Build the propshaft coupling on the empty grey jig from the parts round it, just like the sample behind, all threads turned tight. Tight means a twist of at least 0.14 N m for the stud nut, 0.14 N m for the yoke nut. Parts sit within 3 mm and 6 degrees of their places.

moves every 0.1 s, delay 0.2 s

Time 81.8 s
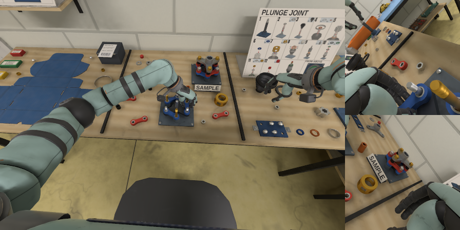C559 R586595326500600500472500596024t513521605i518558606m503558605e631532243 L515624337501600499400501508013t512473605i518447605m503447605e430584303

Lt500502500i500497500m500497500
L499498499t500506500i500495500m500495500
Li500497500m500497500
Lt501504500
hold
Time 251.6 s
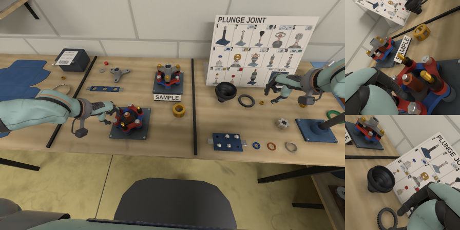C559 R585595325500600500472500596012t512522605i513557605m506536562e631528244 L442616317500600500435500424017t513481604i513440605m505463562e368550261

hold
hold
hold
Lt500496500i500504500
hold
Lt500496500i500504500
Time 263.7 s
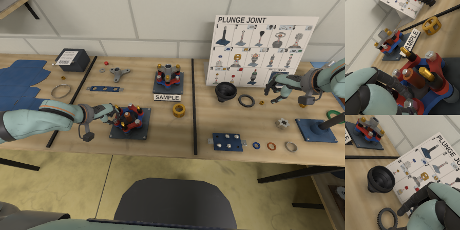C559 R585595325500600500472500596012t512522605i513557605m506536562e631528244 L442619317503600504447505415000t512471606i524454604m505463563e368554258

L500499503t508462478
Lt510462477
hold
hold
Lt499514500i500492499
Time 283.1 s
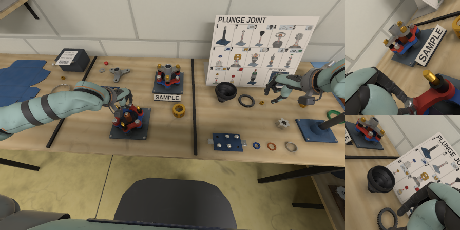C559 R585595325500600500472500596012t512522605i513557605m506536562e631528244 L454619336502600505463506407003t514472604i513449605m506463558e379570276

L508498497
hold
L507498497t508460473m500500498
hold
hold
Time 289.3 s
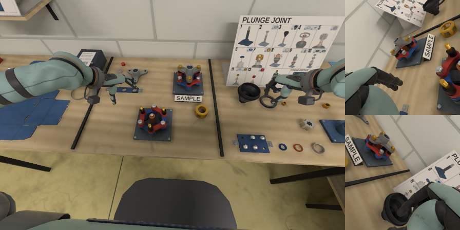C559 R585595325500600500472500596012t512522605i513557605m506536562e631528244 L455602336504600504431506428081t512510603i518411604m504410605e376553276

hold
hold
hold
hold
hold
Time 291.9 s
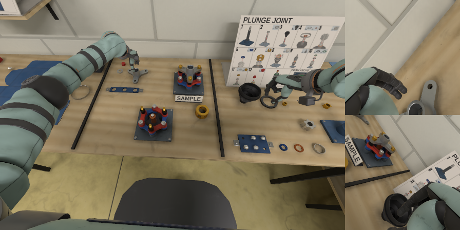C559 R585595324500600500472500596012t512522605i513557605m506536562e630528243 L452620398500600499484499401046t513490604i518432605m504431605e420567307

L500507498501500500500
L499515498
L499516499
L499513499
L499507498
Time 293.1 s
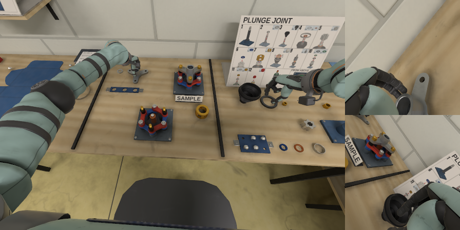C559 R585595324500600500472500596012t512522605i513557605m506536562e630528243 L452628398500600500484500401044t513489604i518433605m504432605e422571307

Lt500496500i500505500m500505500
Lt500496500i500505500m500505500
Lt500501500i500505500m500505500
Lt500499500i500501500m500501500
Lt500493499i500503499m500502499
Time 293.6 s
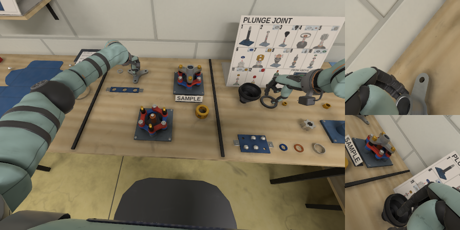C559 R585595324500600500472500596012t512522605i513557605m506536562e630528243 L452628398500600500484500401032t513485605i518441605m504440606e422571307

Lt501485497i500506498m500503498
Lt501482496i500509498m500505499
Lm500505499
Li499510498m500506499
Lt501484496
hold
L499496498m500506498
L500487498
L501476496
L504464486
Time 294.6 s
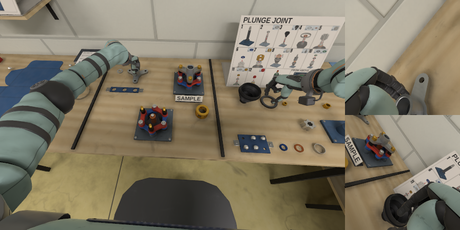C559 R585595324500600500472500596012t512522605i513557605m506536562e630528243 L452627398500600500484500401029t513482604i517441605m503440605e421570306

L508457474e471484494
L514462460e468485490
L518475450t500490498i500505499m501506499e470490488
L520483446i500504499m500504500
L516488455t499507504i501498503m500501502
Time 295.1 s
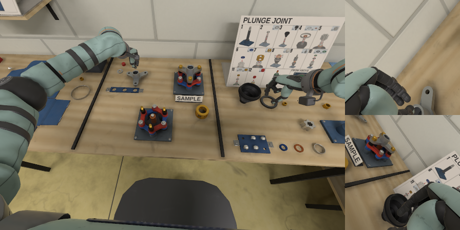C559 R585595324500600500472500596012t512522605i513557605m506536562e630528243 L458609382500600502484501401006t514467601i517451603m503446603e405563302

L508494477t499507504i501498503m500502502
L502499493t499504503i501499502m500503501
Lt500498501i500505500m500505500
Lt500495500i500506500m500505500
Lt500495500i500506500m500505500
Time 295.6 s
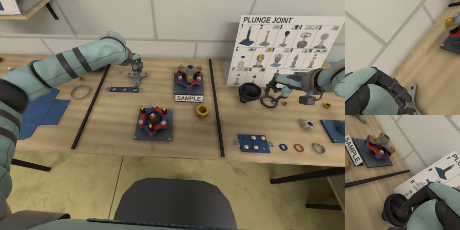C559 R585595324500600500472500596012t512522605i513557605m506536562e630528243 L462606370500600501484501401007t513471604i518451606m504451605e400562300

L499497500t500504500i500495500m500496500
L496495505t500511500i500487500m500489500
L493497514t500517500i500481500m500483500
L487509527t500519500i500480500m500482500
L482520536
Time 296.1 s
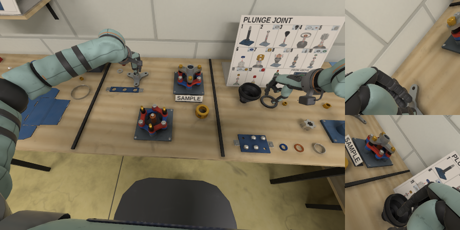C559 R585595324500600500472500596012t512522605i513557605m506536562e630528243 L461606374500600500484500401020t513477605i518445606m503444605e401562301

L482525537
L484525531
L490521518t500501500
L495514507
L498506501
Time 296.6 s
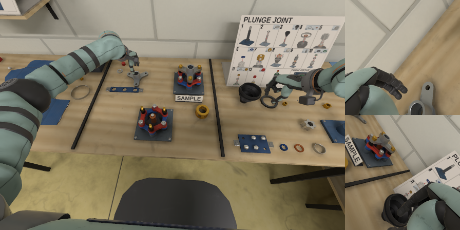C559 R585595324500600500472500596012t512522605i513557605m506536562e630528243 L453618390500600499484500401046t513490605i518431606m503432605e411567304

L499501499
hold
hold
L500507500
L500515501
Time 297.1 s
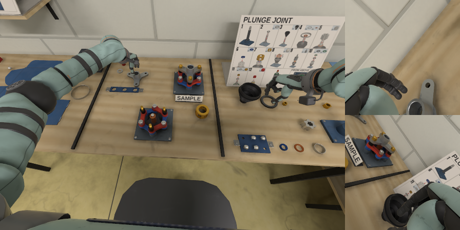C559 R585595324500600500472500596012t512522605i513557605m506536562e630528243 L453620391500600500484500401046t513490605i518431606m503432605e412568304

L500516500
L500512499
L500507499
hold
hold
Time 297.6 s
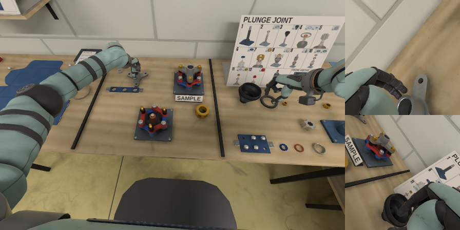C559 R585595324500600500472500596012t512522605i513557605m506536562e630528243 L453628392500600500484500401046t513490605i518431606m503431605e414572304

L499498498
hold
Lt500497500i500503500m500503500
Lt500495500i500505500m500505500
Lt500495500m500505500
Lt500495500i500506500m500505500
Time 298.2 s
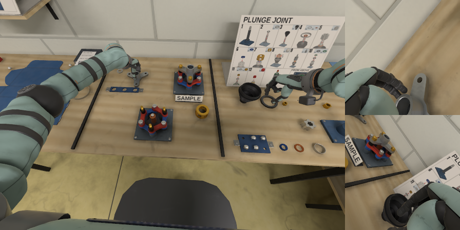C559 R585595324500600500472500596012t512522605i513557605m506536562e630528243 L453628392500600500484500401044t513489605i518432606m503433605e414572304

Lt500496500i500507500m500505500
Lt500496500i500507500m500505500
Lt500501500i500507500m500505500
Lt500498499i500503499m500501499
Lt500490498i499507498m500503499
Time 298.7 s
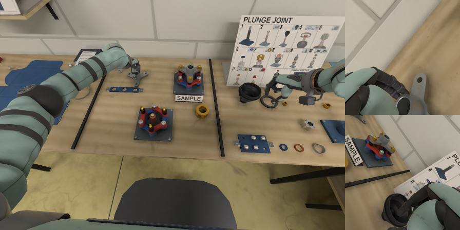C559 R585595324500600500472500596012t512522605i513557605m506536562e630528243 L453628392500600500484500401032t513485605i518441606m503440606e414572304

Lt501480495i499511496m500504498
Lt502476494i499514496m500507498
hold
Li499514496
Lt501484497i500510498m501505499
hold
L500496499i500510497
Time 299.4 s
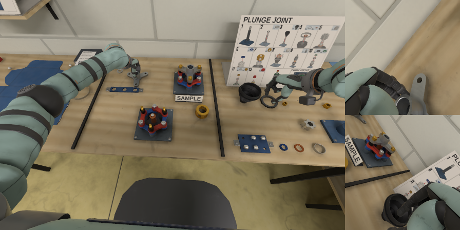C559 R585595324500600500472500596012t512522605i513557605m506536562e630528243 L453628392500600500484500401029t513483604i518443605m503441605e414572304

L500488498m500506498
L501478495t501483496i499511497
L505468485t501482495i499511497m500508497
L510465472499501500500t500489497i499507499m500507499
L514468461499502500500t500493498i499506499m500505500e476485492
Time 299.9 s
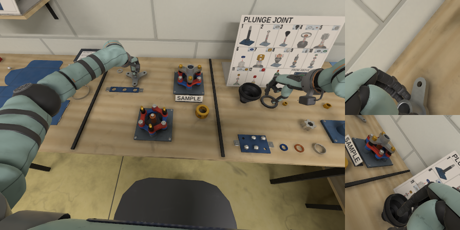C559 R585595324500600500472500596012t512522605i513557605m506536562e630528243 L454622390500600500484500401011t514471602i518451603m504444604e410569303

L517474455t499510504i500494503m500498502
L511486469499501499500t499507504i501498503m500502502
L504495488499501499500t499504503i501499502m500503501
Lt500498501i500504500
Lt500496501i500506500m500505500
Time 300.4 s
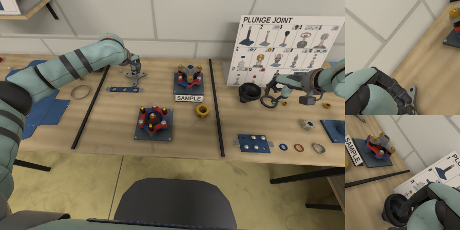C559 R585595324500600500472500596012t512522605i513557605m506536562e630528243 L460610374500600500482501402009t513472604i518451606m504448605e401564300

Lt500495500i500505500m500505500
Lt500499500i500502500m500501500
L497495502t500507500i500490500m500492500
L495492507t500514500i500481501m500486500
L489499517500499500500t500518500i500476500m500482500
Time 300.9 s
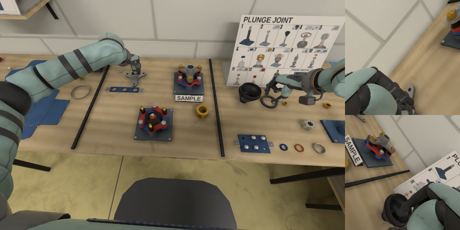C559 R585595324500600500472500596012t512522605i513557605m506536562e630528243 L460609373500600500482500402000t513468605i518457606m504454605e401563300

L482510528t500517500i500482499m500484500
L479518533501498500500
L480520531
L486519521501499501500
L493516510
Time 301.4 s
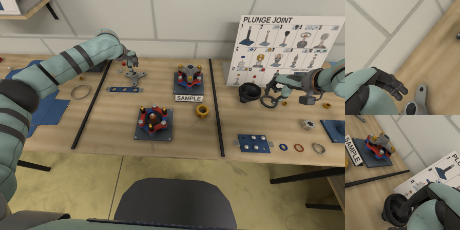C559 R585595324500600500472500596012t512522605i513557605m506536562e630528243 L453614387501600500484500401044t513489605i518432606m504432605e407566303

L497510502
L499503499
hold
hold
L500507500
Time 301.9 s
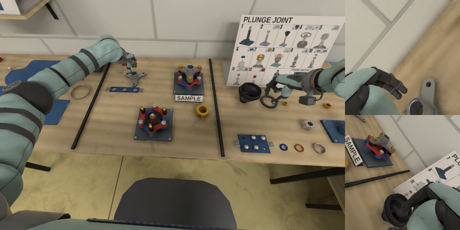C559 R585595324500600500472500596012t512522605i513557605m506536562e630528243 L450620391500600500484500401046t513490605i518432605m504431605e410568303

L500515501
L500516500
L500514499
L499508499
hold
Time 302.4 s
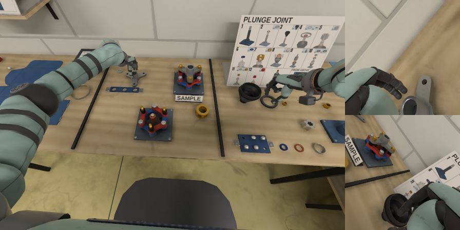C559 R585595324500600500472500596012t512522605i513557605m506536562e630528243 L450626392500600500484500401046t513490605i518432605m504431605e413571303

hold
hold
L500498498t500493500i500505500m500505500
hold
L499498498i500505500m500505500
Lt500495500i500505500m500505500
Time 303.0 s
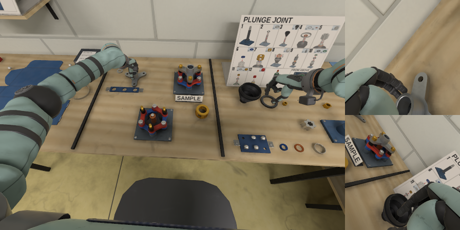C559 R585595324500600500472500596012t512522605i513557605m506536562e630528243 L450628392500600500484500401041t513488605i518434605m504433605e413572303

Lt500501500i500505500m500505500
Li500505500m500505500
Li500501500m500505500
Lt500494499i500503499m500501499
Lt501485497i499508498m500503498
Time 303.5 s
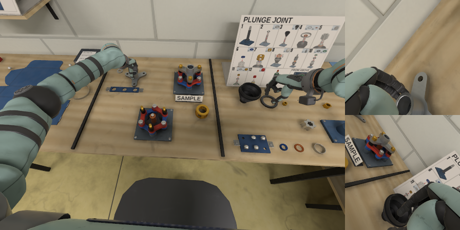C559 R585595324500600500472500596012t512522605i513557605m506536562e630528243 L450628392500600500484500401033t513486605i518440606m504440606e413572303

Lt502477494i499513496m500506497
Lt502477494i499514496m500507498
Li500515496m500508498
hold
hold
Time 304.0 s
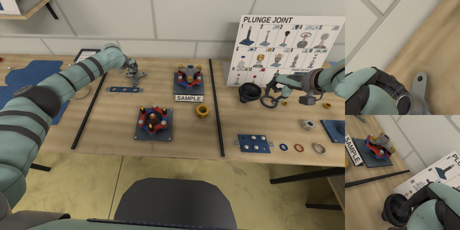C559 R585595324500600500472500596012t512522605i513557605m506536562e630528243 L450628392500600500484500401029t513483604i518441605m503441605e413572303

Lt501478494
Lt501481495i499512497m501506498
Lt501485497i499509498m501505499
L500497499
L500494499
L500491498
L499487498t501483496i499511497m500506498
L499488498t501481495i499512496m500507497
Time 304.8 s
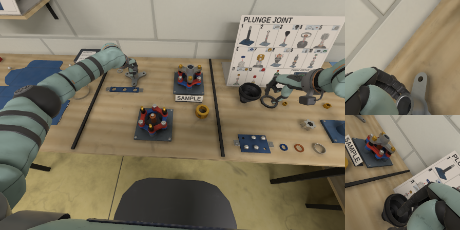C559 R585595324500600500472500596012t512522605i513557605m506536562e630528243 L450627392500600500484500401030t513483605i519441605m504441606e412571303

L500491498t502479494i499514496
Lt502478494m500508497
L500496499
hold
L500491499
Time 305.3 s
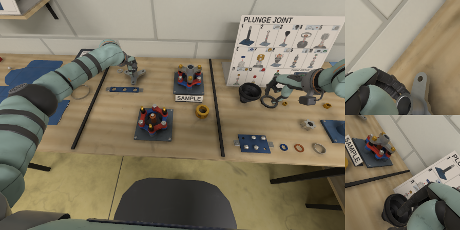C559 R585595324500600500472500596012t512522605i513557605m506536562e630528243 L450624391500600500484500401029t513483605i519441605m503441605e411570303

L500480498
L500470496
L502464493
L505463487500501500500
L508467479e486484497
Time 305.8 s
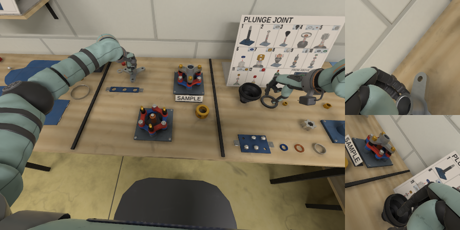C559 R585595324500600500472500596012t512522605i513557605m506536562e630528242 L450616391500600500484500401029t513483605i519441605m503441605e408566303

L510474473e484487494
L512482468499501500500e485492493
L514488465499502499500e487496492
L515492465e489497493
L515493464500502500500e491497494
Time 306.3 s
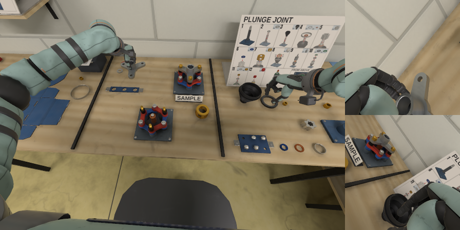C559 R585595324500600500472500596012t512522605i513557605m506536562e630528243 L455603378500600500483500402029t513483605i519441605m503441605e399560299

L515495463e492498495
L515495464499501500500e494497496
L515495464499501500500
L515494464499502500500
L515494464
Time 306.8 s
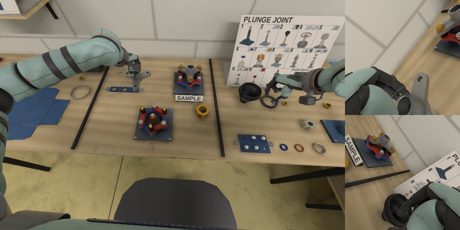C559 R585595324500600500472500596012t512522605i513557605m506536562e630528243 L464601359500600501480501402029t513483605i519441605m503441605e394558296

L515494465500501500500
L515494466500502500500
L516495468
L517495469499501500500
L517496469499501500500
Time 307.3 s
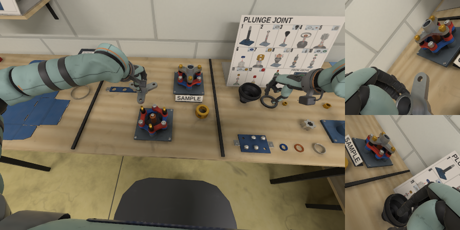C559 R585595324500600500472500596012t512522605i513557605m506536562e630528243 L472599340500600501477501403029t513483605i519441605m503441605e394558297

L517497468499502499500
L513501468
L506505471500501500500
L502504480
L500501491
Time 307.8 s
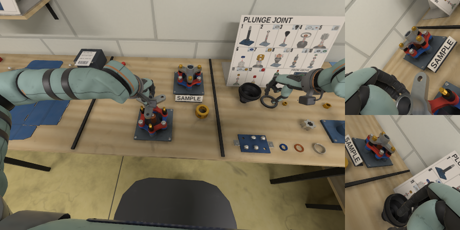C559 R585595324500600500472500596012t512522605i513557605m506536562e630528243 L480600324501600500475500403029t513483605i519441605m503441605e398559299

L499499497
hold
hold
hold
L500499499500501500500
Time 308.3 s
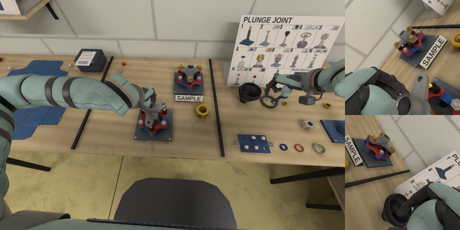C559 R585595324500600500472500596012t512522605i513557605m506536562e630528243 L480601320500600500475500403029t513483605i519441605m503441605e398559299

L501502500
L501506500
L500508499
L499509499
L499509499
L500508498
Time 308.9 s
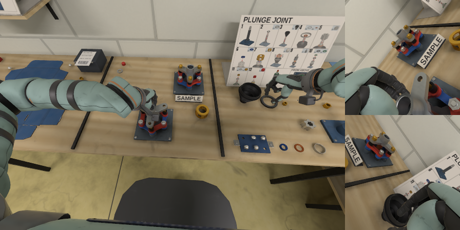C559 R585595324500600500472500596012t512522605i513557605m506536562e630528243 L480605321500600500474500403029t513483605i519441605m503441605e399563299

L500507498
L499503499
L499499499
hold
hold
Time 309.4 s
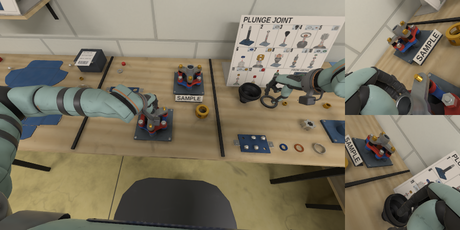C559 R585595324500600500472500596012t512522605i513557605m506536562e630528243 L480610321500600500474500403029t513483605i519441605m503441605e399566298

L499498499t501489498i499507499m501504499
Lt500501500i500501500m500501500
Li500499500m500499500
L500498499t500501500i500499500m500498500
Lt500501500i500498500m500497500
Lt500502500i500497500m500497500
Lt500506500i500493500m500493500
Lt500505500i499494500
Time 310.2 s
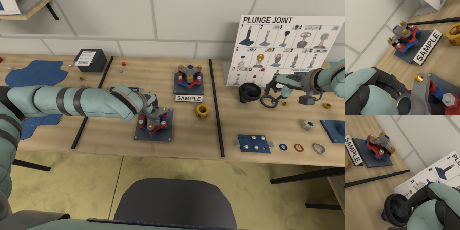C559 R585595325500600500472500596012t512522605i513557605m506536562e630528243 L480610321500600500474500403035t513486605i519438605m503438605e399566298

Lt500503500
Li499498500
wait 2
L499497499
L499489499
L499481499
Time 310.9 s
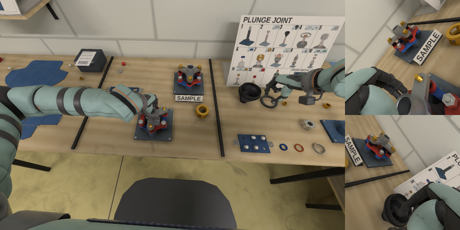C559 R585595325500600500472500596012t512522605i513557605m506536562e630528243 L480610321500600500474500403045t513490605i518432605m503432605e399565298

L500479499
L500482499
L499489499
hold
hold
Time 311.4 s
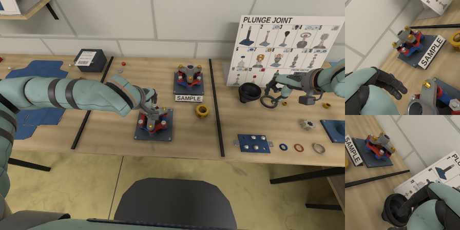C559 R585595325500600500472500596012t512522605i513557605m506536562e630528243 L480602321500600500474500403045t513490605i518432605m503432605e399559300

hold
Li500499500m500501500
Lt500504501i499493501m500509496
Lt500512500i497486500m501525482
Lt500517499i496482499m502529466
Lt500516498i496486498m502521463
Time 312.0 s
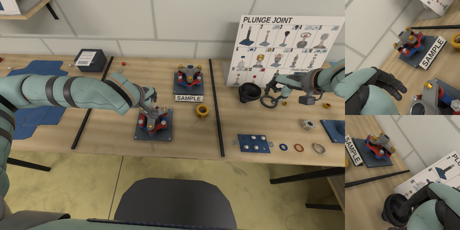C559 R585595325500600500472500596012t512522605i513557605m506536562e630528243 L480601321500600500474500403048t513494605i517425606m503443600e399559300

Li498492498m501509478
Lm500502491
Lm500500496
hold
hold
